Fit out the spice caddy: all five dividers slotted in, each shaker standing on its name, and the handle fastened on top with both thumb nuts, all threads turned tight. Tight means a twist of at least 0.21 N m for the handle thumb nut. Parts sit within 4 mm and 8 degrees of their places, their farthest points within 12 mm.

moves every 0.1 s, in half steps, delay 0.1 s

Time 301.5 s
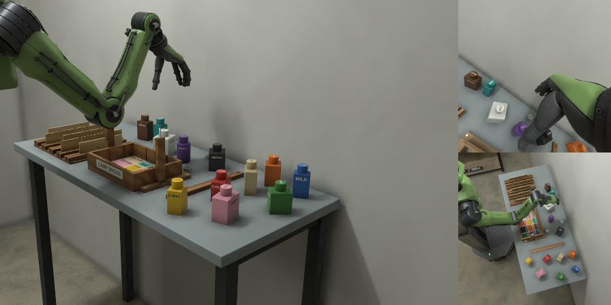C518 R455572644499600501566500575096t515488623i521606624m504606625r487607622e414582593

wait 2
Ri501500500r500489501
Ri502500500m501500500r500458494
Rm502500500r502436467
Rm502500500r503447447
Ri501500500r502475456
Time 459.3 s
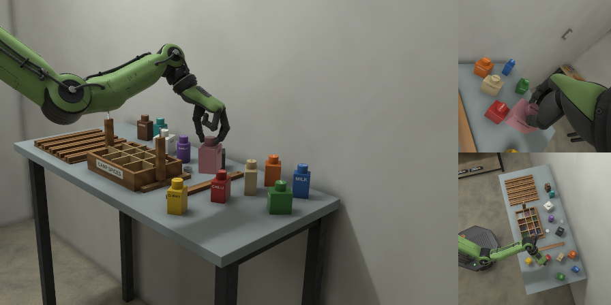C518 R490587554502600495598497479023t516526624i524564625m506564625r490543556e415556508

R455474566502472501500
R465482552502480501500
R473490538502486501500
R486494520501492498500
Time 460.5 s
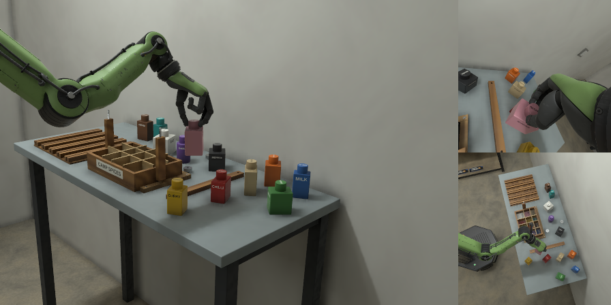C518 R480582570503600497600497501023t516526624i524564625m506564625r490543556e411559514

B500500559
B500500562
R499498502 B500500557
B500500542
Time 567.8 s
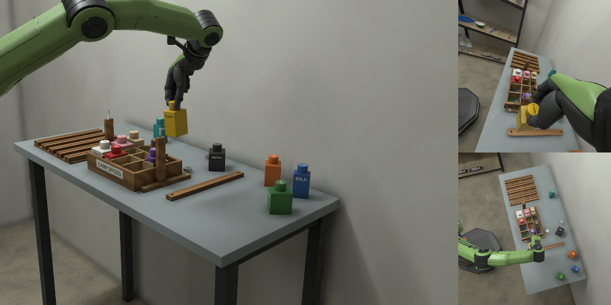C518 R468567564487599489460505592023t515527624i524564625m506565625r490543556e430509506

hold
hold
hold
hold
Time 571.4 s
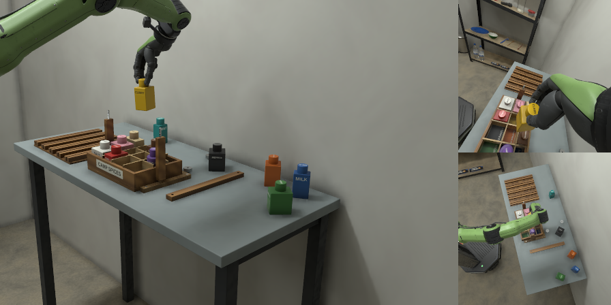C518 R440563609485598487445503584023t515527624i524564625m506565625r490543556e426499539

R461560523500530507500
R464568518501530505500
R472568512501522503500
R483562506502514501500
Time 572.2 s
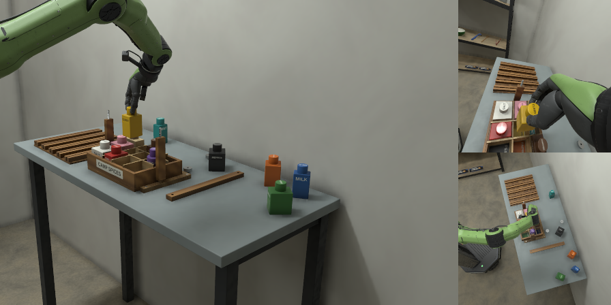C518 R430585614479597492469501595023t515527624i524564625m506565625r490543556e430504536

hold
R500498500500500500500
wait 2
R499498502
R498498503501502498500
hold
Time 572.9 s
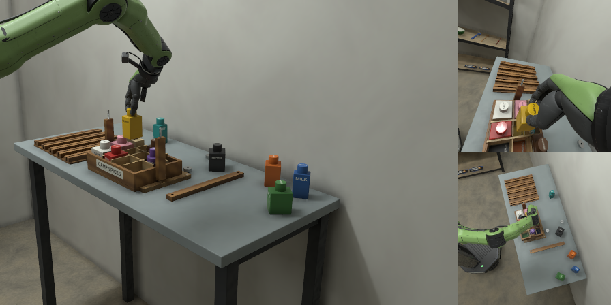C518 R431586614479597493469501595023t515527624i524564625m506565625r490543556e430504536

hold
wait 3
R500502500
R500514500e501516498
R498530499e501532498
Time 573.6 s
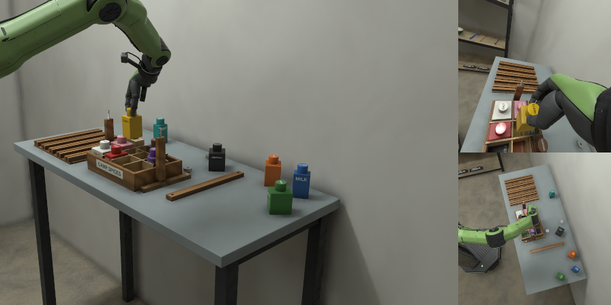C518 R430586615479598493469500595023t515527624i524564625m506565625r490543556e430504536

R498546499e500544500
R500552500e502546501
R500550500e502548501
R500546500e500546500
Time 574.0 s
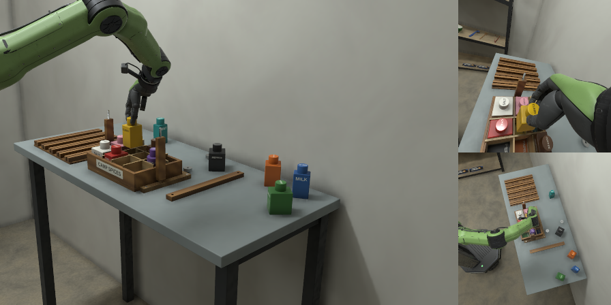C518 R430594614480598493470500595023t515527624i524564625m506565625r490543556e430512536

R499544502e500544500
R499546502e500546500
R499546502e500546500
R500542500e501546498
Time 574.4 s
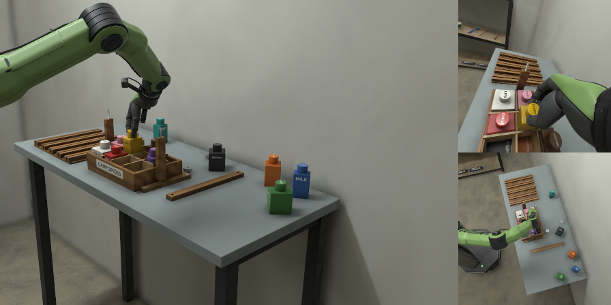C518 R430604614480598493470500595023t515527624i524564625m506565625r490543556e430522536

R500532500e499540497
R500516500e499524497
Re498510499
hold
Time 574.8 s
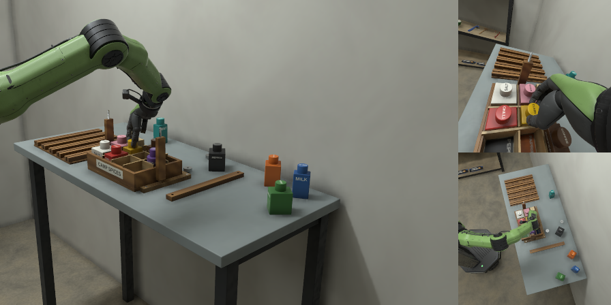C518 R431611615479598493469500595023t515527624i524564625m506565625r490543556e430529536

hold
R498500499500500500500
R500500500t500511498i499495499
Rt500505499i500498500m500497499
Rt500499500i500501500m500501500
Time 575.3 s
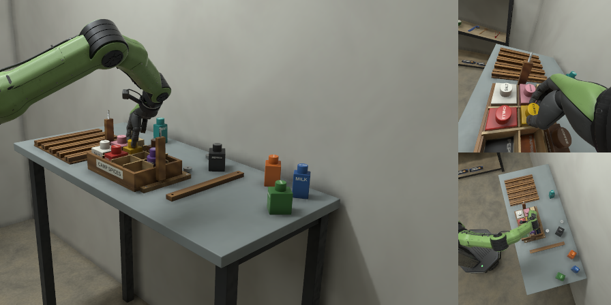C518 R430611615479598493469500595023t514527625i524564625m506565625r490543556e430529536

R498498499t500498500i500502500m500502500
R500496500t500497500i500503500m500503500
R500492500t500496500i500504500m500504500
R500488500500498500500t500495500i500506500m500506500r500499503
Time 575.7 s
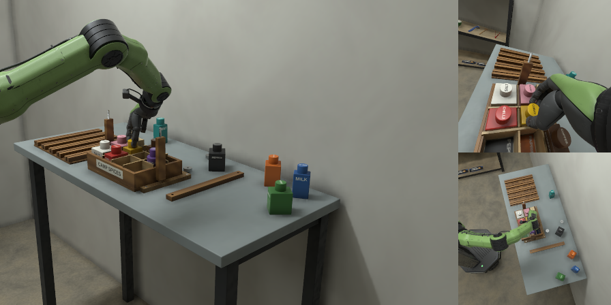C518 R431610615479598493469500595029t514524625i524567626m506568626r490543556e430529536

R498478499501498503500t501497500i500505500r500498506
R500470500500498504500r500497507
R500464500r500499506
R500464500498498503500i500501500r500500504
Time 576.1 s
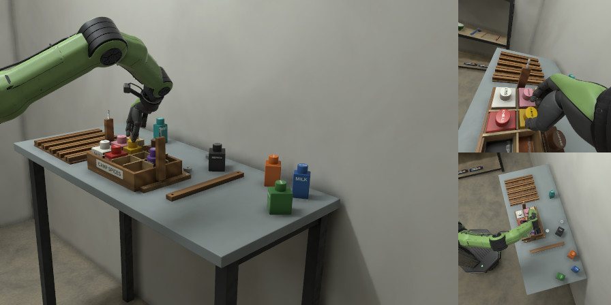C518 R431606614477597493468500595038t515520625i524572626m506573626r490540562e429528535

R500470500r500500503
R500478500
Rr500500501
R498496499
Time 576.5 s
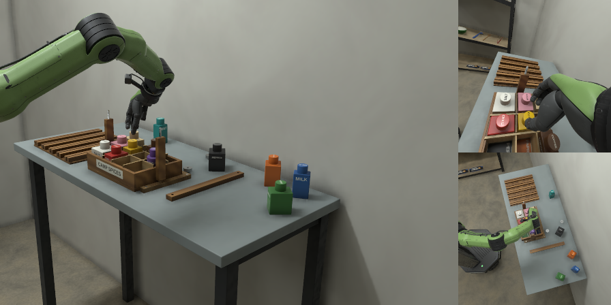C518 R431600615476597492467500595038t515520625i524573626m506573626r490540566e428526535

hold
hold
R502488501502500501500
R503474502
R515462506500504500500
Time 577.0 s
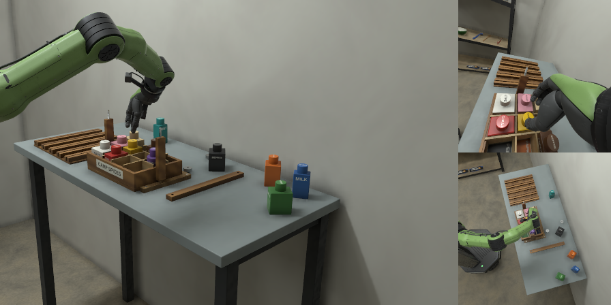C518 R431598615476597493467499595038t515520625i524573626m506573626r490540566e428525535

R530458513499508497500t500499500i500501500m500501500
R551462520499516495500
R567472525500520493500
R568484526501522491500
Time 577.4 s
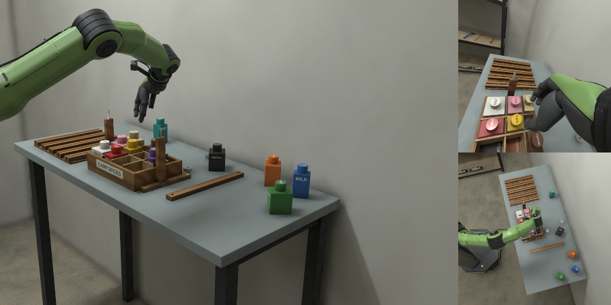C518 R438590618477597494475500597040t515520625i524574626m506574626r490540566e427524536

R562492525501520491500
R546498520500516493500
R533500515499512495500
R518500508500506496500
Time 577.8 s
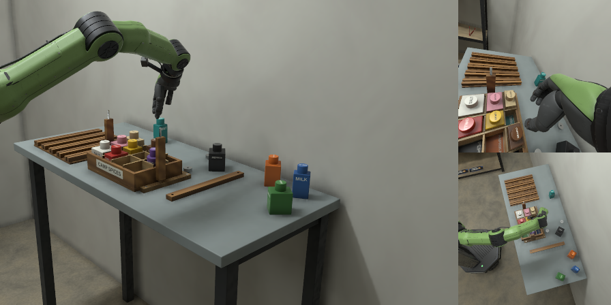C518 R450589622482598497488501599040t515519625i524574626m506574626r490540566e426525540

R507498504501502498500
hold
hold
B501500501
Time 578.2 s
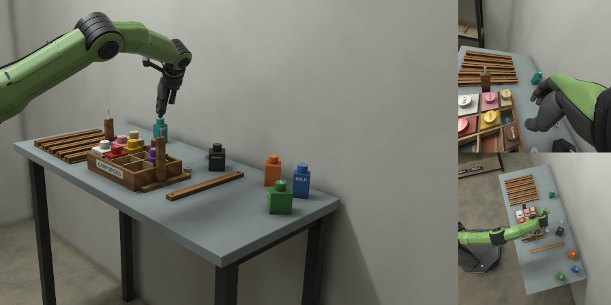C518 R452589623483599497490501599040t515519625i524574626m506574626r490540566e426526542

B509500511
B523501528
R498504508 B538502547
R496508514 B548502558
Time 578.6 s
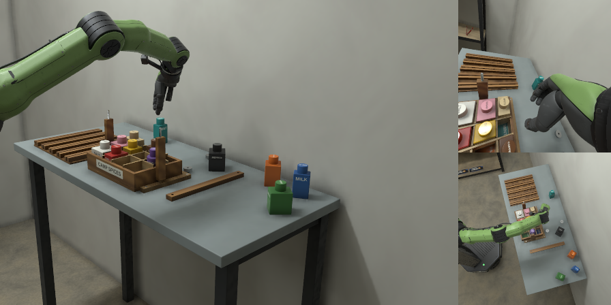C518 R447588634483599497485500599040t515519625i524574626m506574626r490540566e426526549

R496504511 B550503560
B545502554
B533501540
R500496493 B516501519
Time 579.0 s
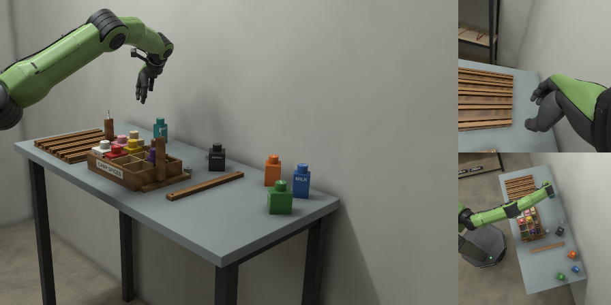C518 R427589675484599493469502595040t515519625i524574626m506574626r490540566e420526586

hold
R504496489
hold
hold
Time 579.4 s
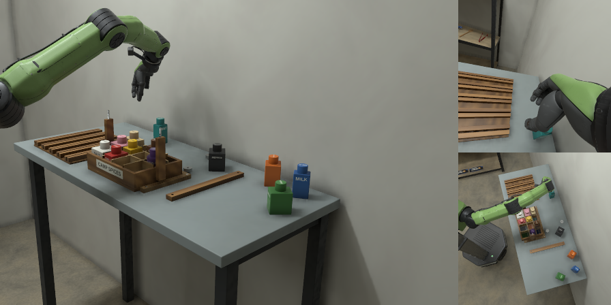C518 R425589677484599494467501594040t515519625i524574626m506574626r490540566e418526594

R499502506
hold
hold
hold
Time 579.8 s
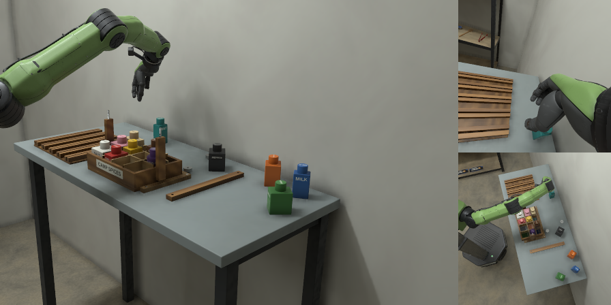C518 R424589678484599493467501594040t515519625i524574626m506574626r490540566e418526593

hold
R509502508501504498500
R521502515500510496500
R535504523501516494500
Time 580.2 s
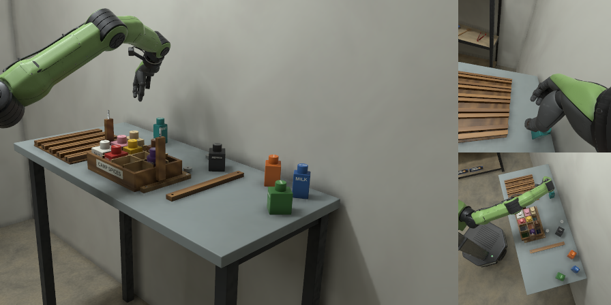C518 R426589679485599494469501595040t515519625i524574626m506574626r490540566e418526594

R545508531502520492500
R556516539504524489500
R558526543504526486500
R549542535503524488500
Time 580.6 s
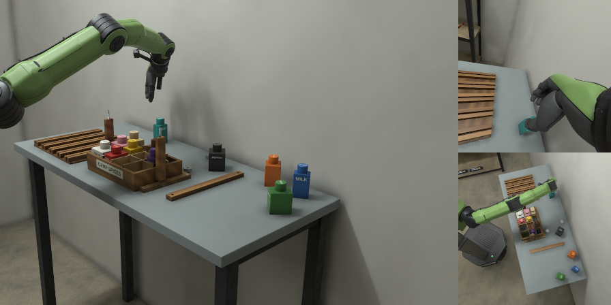C518 R436591686491600498483501599040t515519625i524574626m506574626r490540566e417529598

R533550526503518490500
R517548515502510492500
R506536506
R500520500501502498500
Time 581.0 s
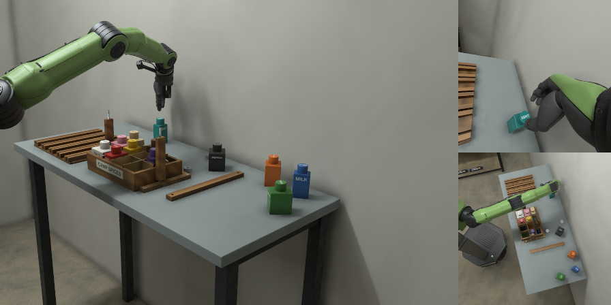C518 R442601690497600499494500600040t515519625i524574626m506574626r490540566e416535604

hold
R500500500
hold
hold
R499514502501500498500
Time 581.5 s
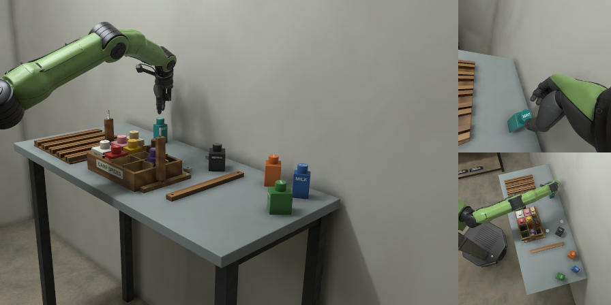C518 R442602690497600500495500600040t515519625i524574626m506574626r490540566e417535604

R497530501499502497500
R498540499499502497500
R498540499499502497500
R500532500500502496500
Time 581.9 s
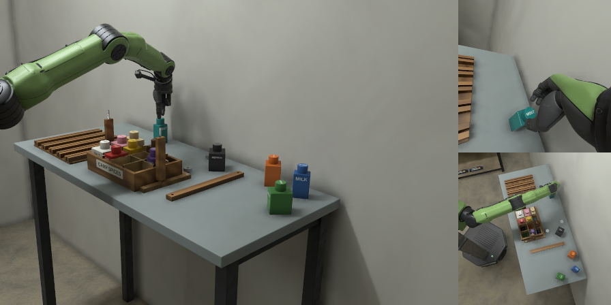C518 R442608691499600500496500600040t515519625i524574626m506574626r490540566e417536604

R500526500
R500514500
hold
R500500500500500500500
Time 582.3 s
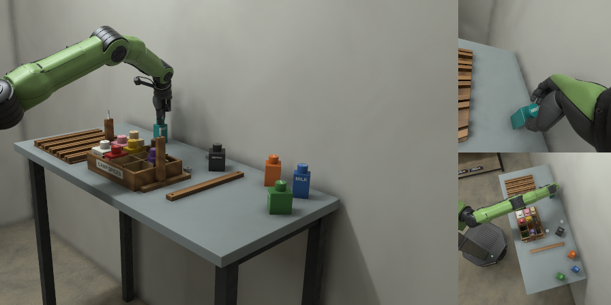C518 R442613690501600500497500600040t515519625i524574626m506574626r490540566e417538605

Rt500505500i500495500m500495500
Rt500506500i500494500m500494500
Ri500494500
Rt500505500i500494500m500494500
Rt500505500i500494500m500494500
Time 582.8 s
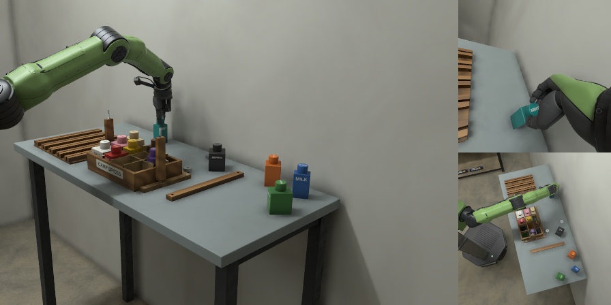C518 R442613690501600500497500600029t515525625i524568626m506569626r490540566e417538605

Rt500505500i500494500m500494500
Rt500502499i500498499m500498499
Rt500507498i499497499m500497498r500500499
Rt501511497i499496498m500496497r500500497
Rt501514497i499494499m500494498
